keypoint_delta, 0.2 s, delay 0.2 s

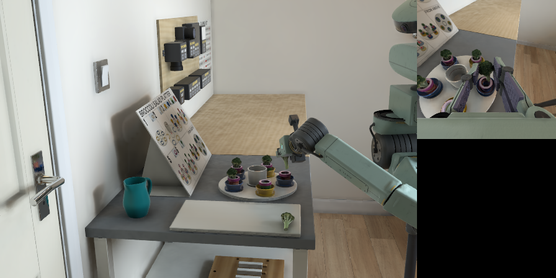R 221 429 1385, -11 45 89, 99 -2 13, 29. Base. Camera 545, -1 26 96, 100 3 0

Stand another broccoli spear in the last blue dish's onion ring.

R494519497506500501494500500
